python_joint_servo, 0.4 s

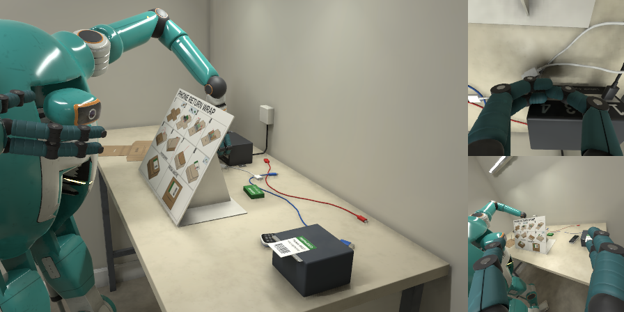R joints 22 42 40 109 -57 94 -112, 364 -309 361, 26 96 -9, 92 -28 -27, 126, tips 0 -75 146, 12 74 147, -12 74 147. L joints 75 105 -104 112 87 -48 -26, 315 516 37, 6 6 -100, -66 75 0, 0, tips 0 8 127, 12 1 128, -12 -5 128. Torso joints 481. Base. Camera 753 -762 497, -28 90 -32, 95 30 1
right.servo_j([0.389, 0.733, 0.690, 1.898, -0.990, 1.645, -1.956])
right.gripper.move(0.126)
right.move_thumb(0.000, -0.075, 0.146)
right.move_index(0.012, 0.074, 0.147)
right.move_middle(-0.012, 0.074, 0.147)
left.servo_j([1.316, 1.840, -1.807, 1.951, 1.525, -0.830, -0.446])
left.gripper.move(0.000)
left.move_thumb(0.000, 0.008, 0.127)
left.move_index(0.012, 0.001, 0.128)
left.move_middle(-0.012, -0.005, 0.128)
torso.move(0.481)
base.move(0.000, 0.000, 0.000)

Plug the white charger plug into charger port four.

left.servo_j([1.321, 1.824, -1.801, 1.941, 1.518, -0.857, -0.434])
left.move_thumb(0.000, 0.005, 0.126)
left.move_index(0.012, 0.001, 0.127)
left.move_middle(-0.012, -0.004, 0.127)
